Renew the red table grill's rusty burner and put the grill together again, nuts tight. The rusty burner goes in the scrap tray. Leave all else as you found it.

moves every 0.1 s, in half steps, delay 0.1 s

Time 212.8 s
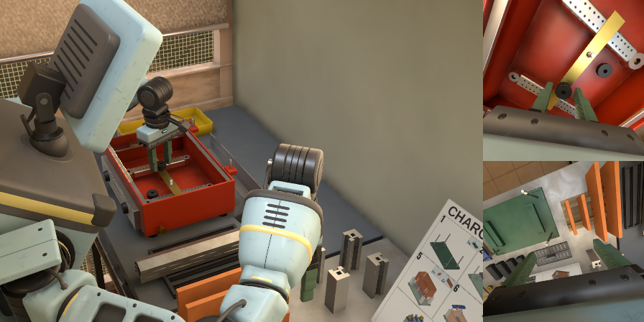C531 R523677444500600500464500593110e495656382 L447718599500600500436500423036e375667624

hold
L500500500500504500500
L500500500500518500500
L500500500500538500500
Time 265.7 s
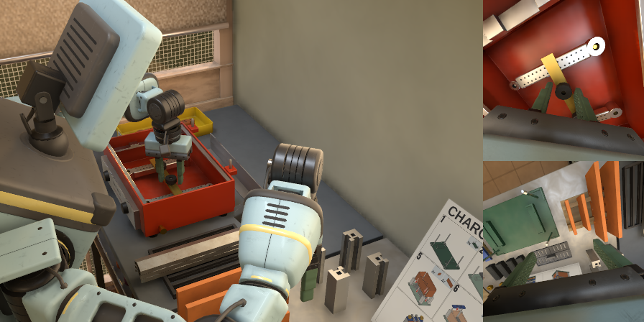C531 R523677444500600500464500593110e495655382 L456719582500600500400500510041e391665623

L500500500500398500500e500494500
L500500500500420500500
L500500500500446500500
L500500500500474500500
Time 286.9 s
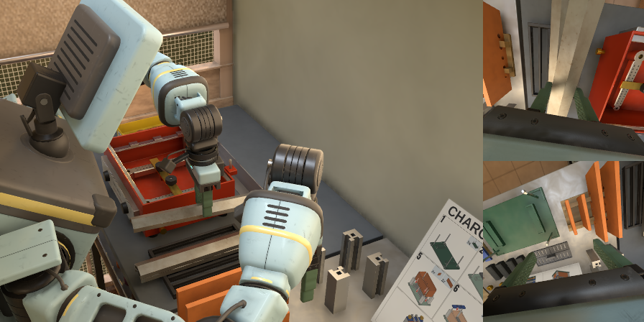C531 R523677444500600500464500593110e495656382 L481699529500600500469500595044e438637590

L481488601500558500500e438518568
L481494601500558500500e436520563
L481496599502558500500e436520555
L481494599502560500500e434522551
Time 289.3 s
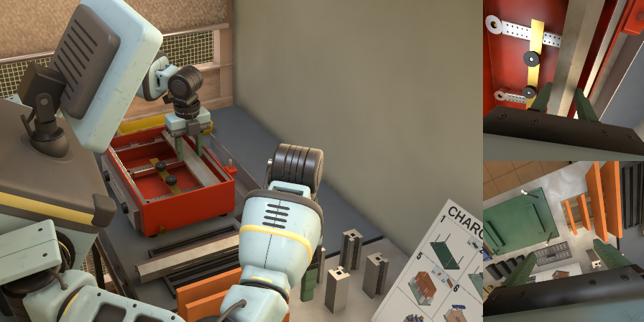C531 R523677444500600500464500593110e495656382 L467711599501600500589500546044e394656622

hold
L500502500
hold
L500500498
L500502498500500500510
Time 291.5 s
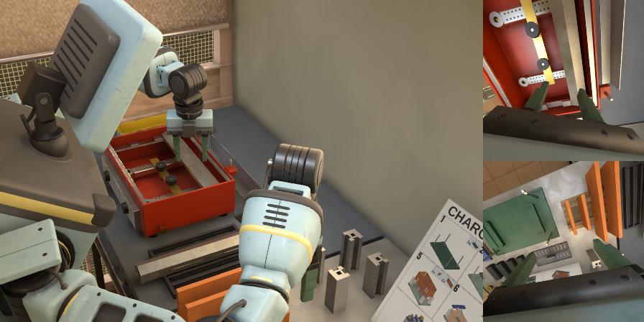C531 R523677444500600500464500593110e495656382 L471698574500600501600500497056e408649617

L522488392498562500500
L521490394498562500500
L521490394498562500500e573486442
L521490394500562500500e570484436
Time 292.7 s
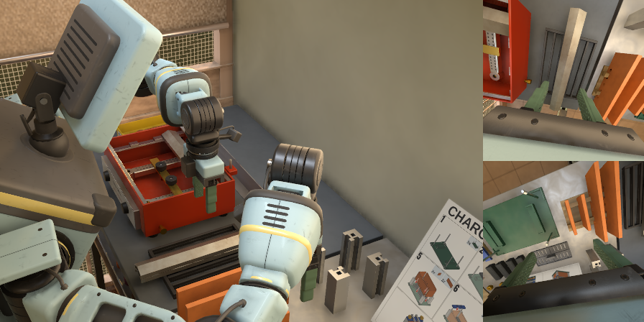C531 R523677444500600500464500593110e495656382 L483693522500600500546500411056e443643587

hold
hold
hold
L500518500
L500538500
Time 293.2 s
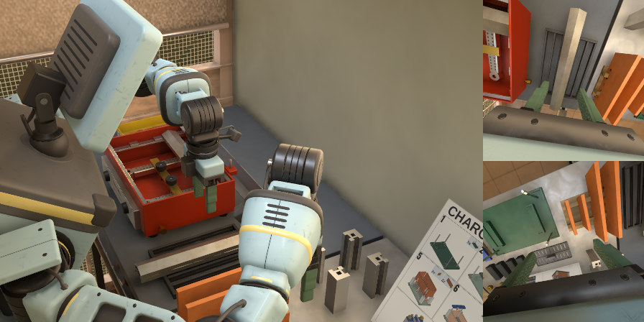C531 R523677444500600500464500593110e495656382 L483693522500600500546500411056e443644587

L502564500
L502582498
L500592498e508542503
L500586498
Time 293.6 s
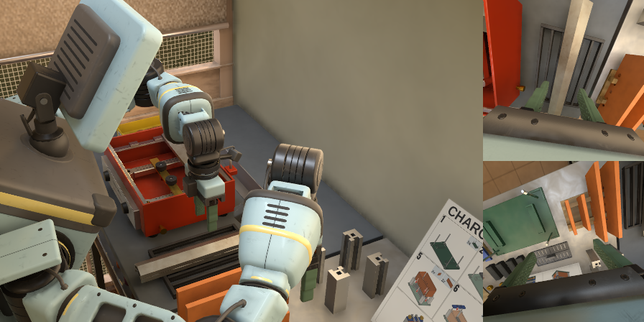C531 R523677444500600500464500593110e495656382 L483708522500600500546500411056e444651588

L500568500
L500552500
L500538500
L500530498
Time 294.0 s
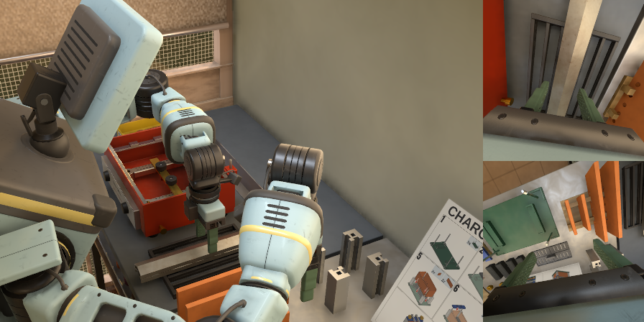C531 R523677444500600500464500593110e495656382 L483722522500600500546500411056e445658588

L500518500
L500506500
hold
L500498500500500500460
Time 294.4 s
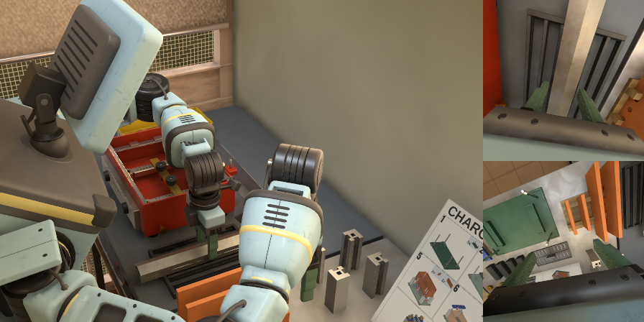C531 R523677444500600500464500593110e495656382 L483726522500600500546500411056e446661588

L500498500500500500460
L500500500500500500460
L500500500500500500490
L500500500500500500490
L500500500500500500490
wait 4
L500482500
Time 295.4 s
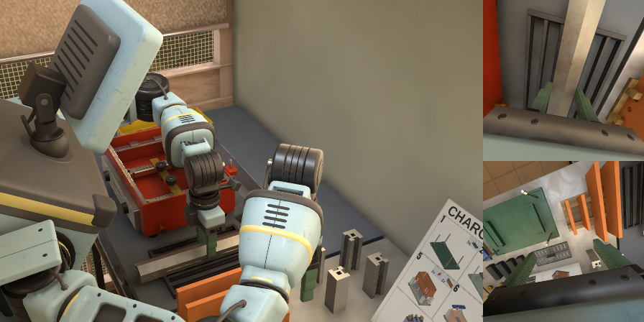C531 R523677444500600500464500593110e495656382 L483725522500600500546500411044e446661588

L500462500
L500432500e496458499
L500410500e494448501
L502398502e490444499
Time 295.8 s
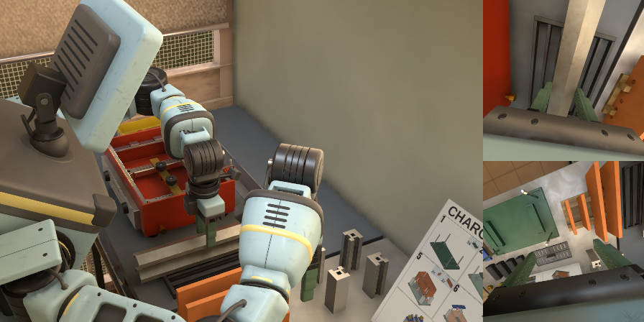C531 R523677444500600500464500593110e495656382 L483715522500600500546500411044e445657588

L497404506500496500500e488452502
L487412528500482500500e474452517
L478426551500466500500
L467458573500454500500
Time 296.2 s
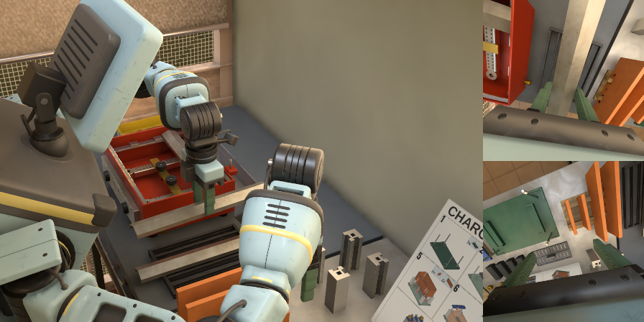C531 R524677444500600500464500593110e495656382 L481695525501600500554500416044e442645590

L463482586500446500500
L461496590500442500500e428498566
L461498590500442500500e425500560
L461500588500442502500e421504559
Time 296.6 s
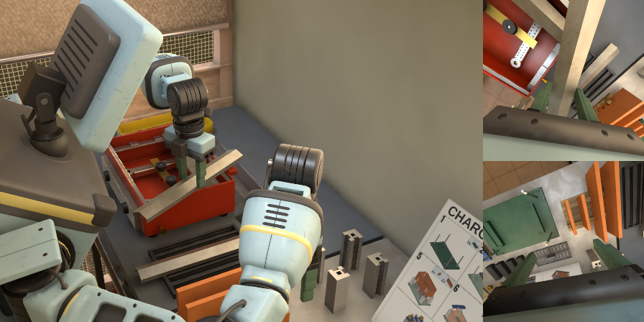C531 R523677444500600500464500593110e495656382 L473692544501600500583499444044e428643603

L461500590500442502500e420504551
L461498590502442500500
L459498590502442500500
L459498590500442500500
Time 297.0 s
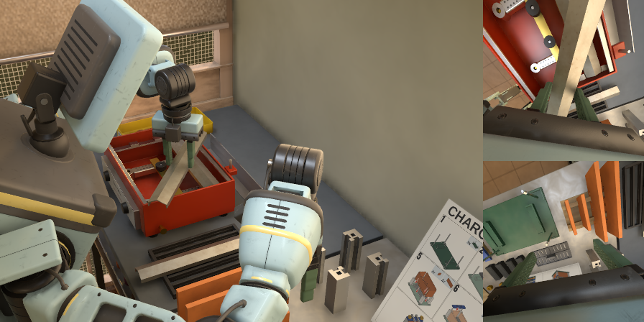C531 R523677444500600500464500593110e495656382 L464692563501600500599499485044e411644614

L461498590500442500500
L461498590500442500500e418514523
L462504584500446502500
L470528566500456502500
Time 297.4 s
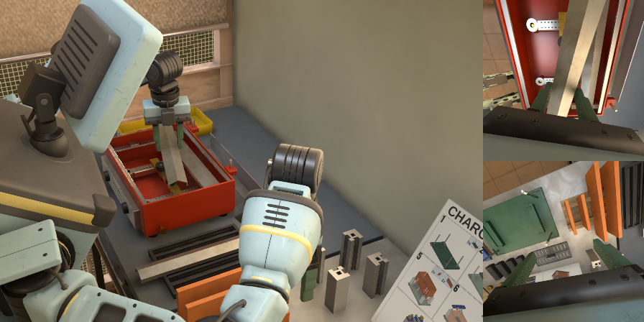C531 R523677444500600500464500593110e495656382 L456692582501600500596499528044e392648621

L480554545500470500500
L491562523500484500500
L497554506
L500540498
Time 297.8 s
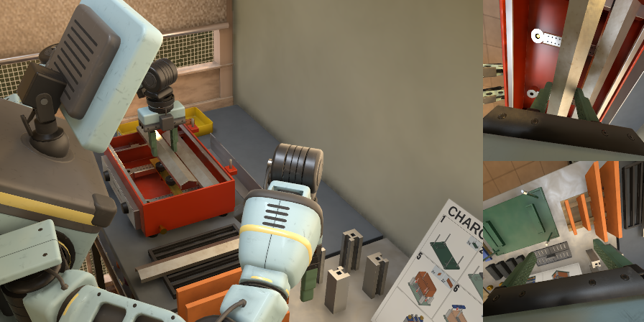C531 R523677444500600500464500593110e495656382 L452703591500600500588500547044e383655623

L500528498
L500514500
L500504500
hold
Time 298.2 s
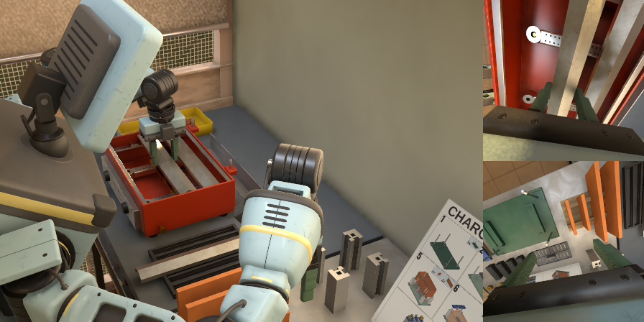C531 R523677444500600500464500593110e495656382 L452709591500600500589500546044e382657624

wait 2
L500506500
L500514500
L500518500
L500514500e498498500
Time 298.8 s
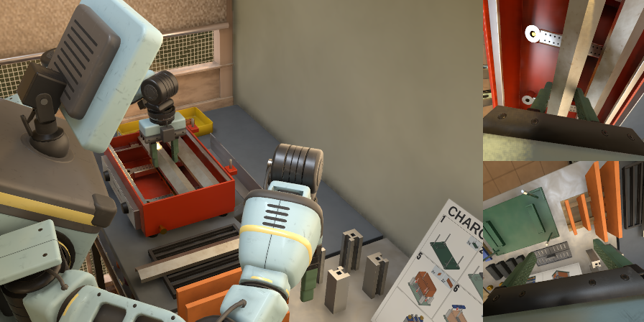C531 R523677444500600500464500593110e495656382 L452710591500600500589500546044e382658624

L500508500
hold
hold
hold
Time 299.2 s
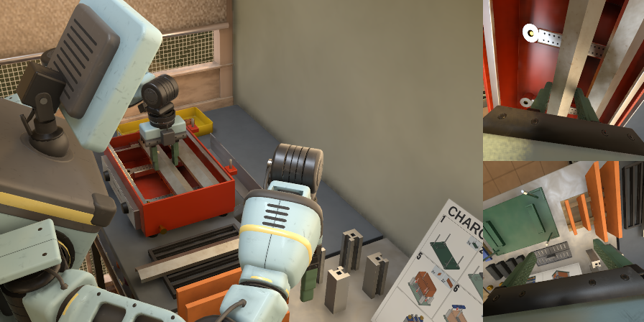C531 R523677444500600500464500593110e495656382 L452712591500600500589500546044e382657624

L500502500500500500512
hold
hold
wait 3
L500484500
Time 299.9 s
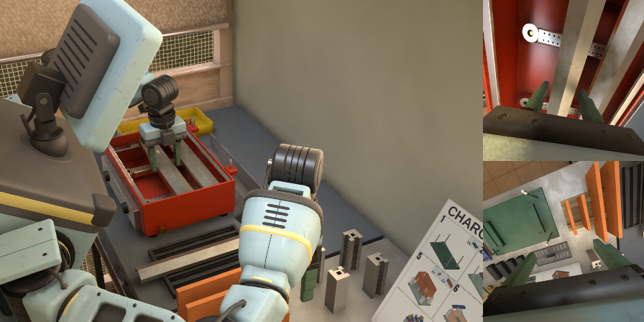C531 R523677444500600500464500593110e495656382 L452713591500600500589500546056e382657624

L500466498502502500500
L508446481502514500500
L517440459500526500500
L530454436500542500500e559470488
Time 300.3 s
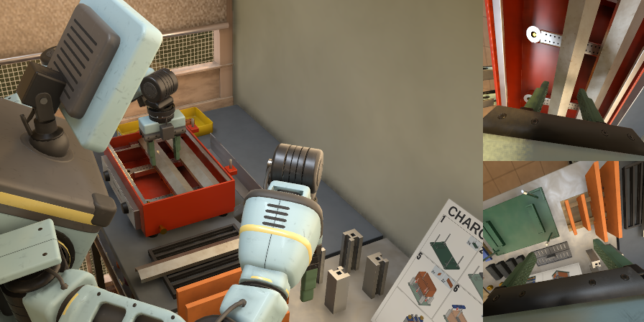C531 R523677444500600500464500593110e495656382 L452706589500600501590500543056e384655623

L538478416500554500500e576470482
L540492406500562500500e587472475
L540494404500562500500
L540494406500562500500
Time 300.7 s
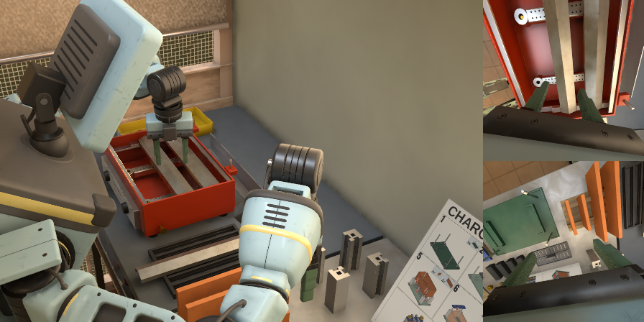C531 R523677444500600500464500593110e495656382 L460699573501600501600499507056e399649620

L542494406500562500500
L542494406498562500500e588484448
L542494406498562500500
L542494406500562500500
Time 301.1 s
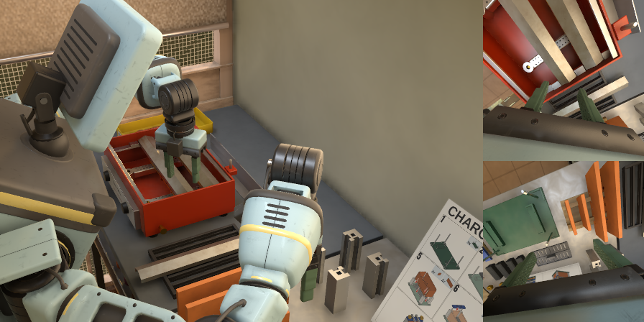C531 R523677444500600500464500593110e495656382 L469698552500600501592500461056e419646610

L540494406500560500500
L541494408500560500500e572496430
L537496413500556500500e562494432
L529496432500544498500
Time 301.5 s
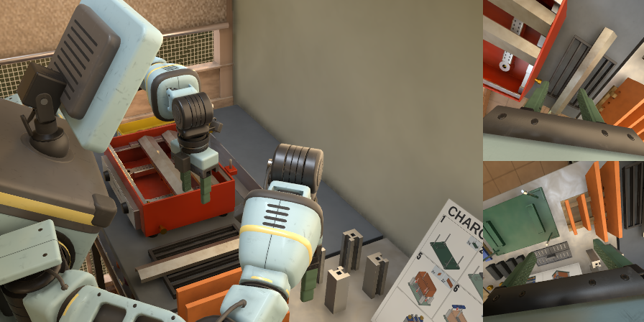C531 R523677444500600500464500593110e495656382 L478697532500600501566501424056e436645596

L520496455500528498500
L510498481500514500500
hold
hold
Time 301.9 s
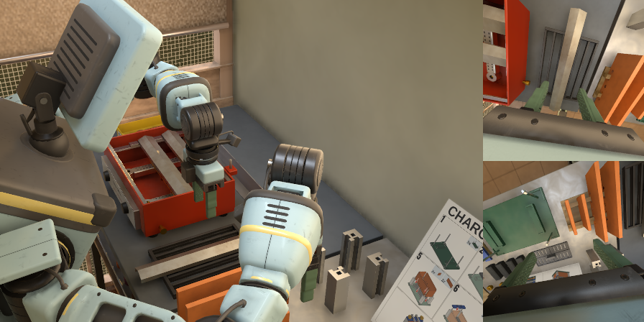C531 R523677444500600500464500593110e495656382 L483696521500600501546501411056e443645587

hold
hold
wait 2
L500518500
L500538500
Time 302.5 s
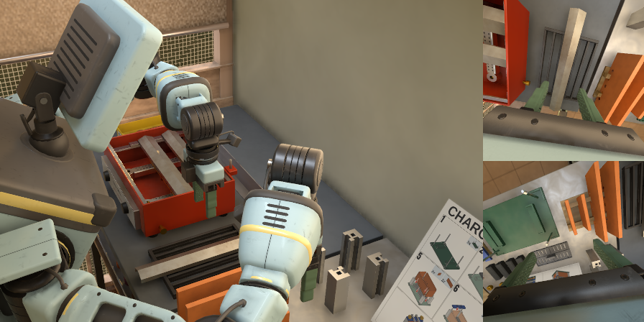C531 R523677444500600500464500593110e495656382 L483696521500600501546501411056e443645587

L500564500498500500500
L502582500e505540507
L500590500e506538501
L500586500
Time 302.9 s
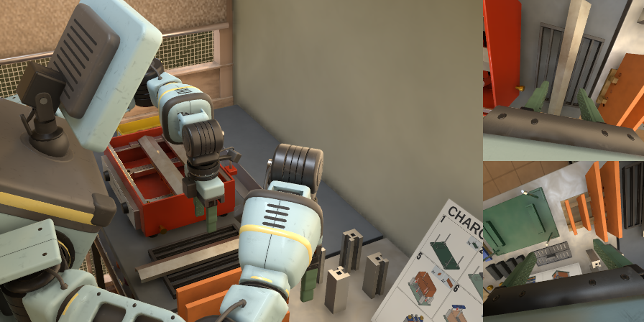C531 R523677444500600500464500593110e495656382 L483709522500600500546500411056e444651588

L500570500
L500552500
L500538500
L500528500
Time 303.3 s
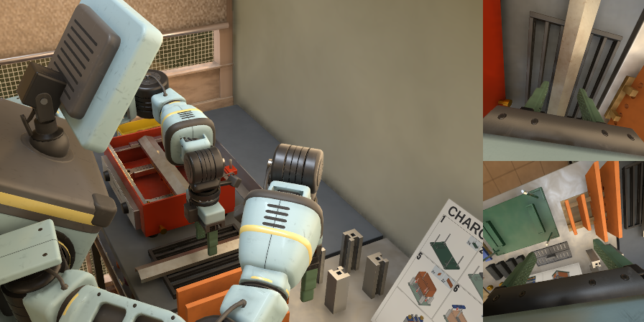C531 R523677444500600500464500593110e495656382 L483724522500600500546500411056e446659588

L500516500
hold
hold
L500500500500500500460
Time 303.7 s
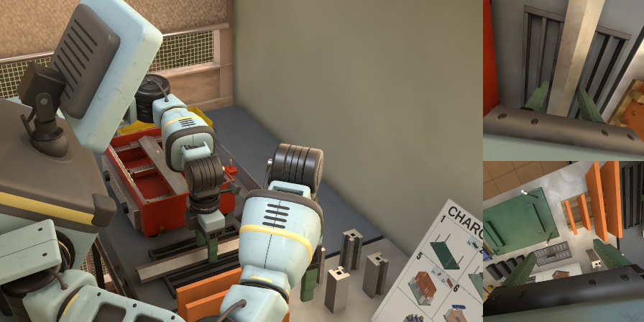C531 R523677444500600500464500593110e495656382 L483728522500600500546500411056e446662588

L500500500500500500460
L500500500500500500460
L500500500500500500490
L500500500500500500490
L500500500500500500490
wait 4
L500482500
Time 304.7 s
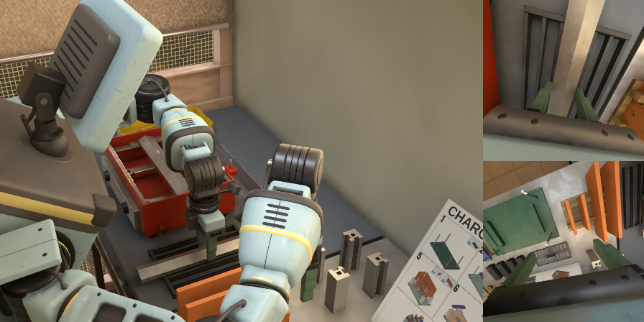C531 R523677444500600500464500593110e495656382 L483728522500600500546500411044e446662588

L500460500
L500430500
L500408500e492446503
L500398500e492440497
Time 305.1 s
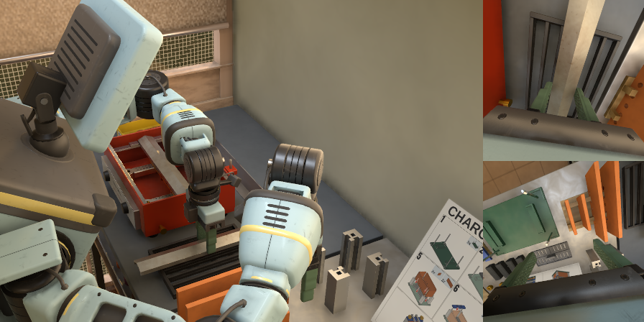C531 R523677444500600500464500593110e495656382 L483720522500600500546500411044e445658588

L499398504500498500500e490444497
L488406518500486500500e477450513
L472418536500472500500
L455448558500458500500
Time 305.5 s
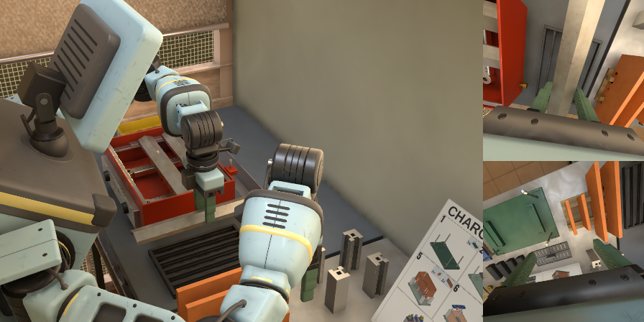C531 R524677444500600500464500593110e495656382 L482699523501600500550500413044e442646589

L445476576500448500500
L440494582500442500500e422490571
L438498583500440500500
L438500581500440502500
